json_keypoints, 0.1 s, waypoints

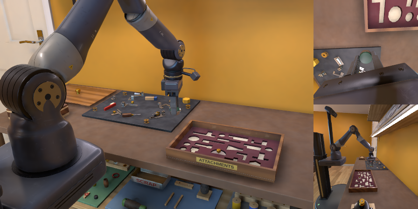R 570 -116 71, 0 0 -100, -97 -24 0, 36. Base. Camera -373 -537 515, 82 43 -38, 45 -89 -6
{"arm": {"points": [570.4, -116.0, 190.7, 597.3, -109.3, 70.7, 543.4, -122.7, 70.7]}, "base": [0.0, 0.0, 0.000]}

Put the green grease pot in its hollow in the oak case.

{"arm": {"points": [538.6, -155.0, 192.0, 562.3, -148.9, 72.0, 515.2, -160.9, 72.0]}, "base": [0.2, -0.3, 0.000]}
